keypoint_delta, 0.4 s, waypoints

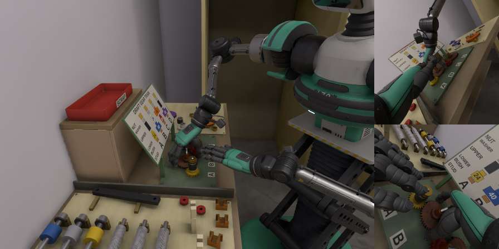R -18 523 705, -1 100 -1, -89 -1 -46, 89, tips 15 -5 124, 24 99 125, 7 99 125, -10 40 66, -21 39 59. L 112 499 599, -34 88 33, 64 47 -61, 28, tips 55 -104 74, 26 -140 101, 5 -153 102, -18 -145 97, -40 -122 85. Base. Camera 547, -2 47 88, 100 3 0

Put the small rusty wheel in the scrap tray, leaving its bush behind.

R500507500493501497506501503t500506500i500494500m500494500r500500500l500500500 L500500500t500500499i500497496m500500500r500500500l500500500 B500500500
